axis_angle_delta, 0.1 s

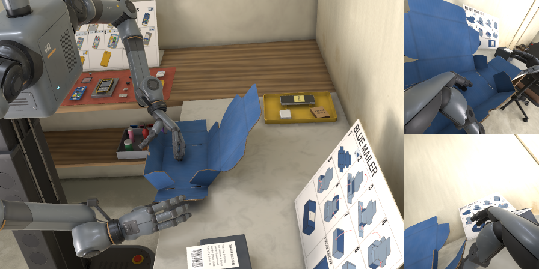R 417 -242 885, 63 75 -20, 73 -48 49, 96, tips 16 -13 122, 29 106 123, 6 107 125, -18 107 121. L 343 45 849, -29 -68 -67, -96 25 16, 96, tips 16 19 118, 29 -106 123, 6 -107 124, -18 -108 121. Base. Camera 660 -1117 1686, -13 82 -55, 99 9 -10

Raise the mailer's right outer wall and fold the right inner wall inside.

right position: 1.2 1.0 0.6; rotation: 0.44 0.63 0.63 7.9; thumb: 0.1 0.2 0.1; index: 0.0 0.0 0.0; middle: 0.0 0.0 0.0; ring: 0.0 0.0 0.0
left position: 0.0 0.5 -0.6; rotation: -0.26 0.27 -0.93 3.8; thumb: -0.2 -0.1 0.1; index: 0.0 0.0 0.0; middle: 0.0 0.0 0.0; ring: 0.0 0.1 0.0
base: 0.0 0.0 0.0
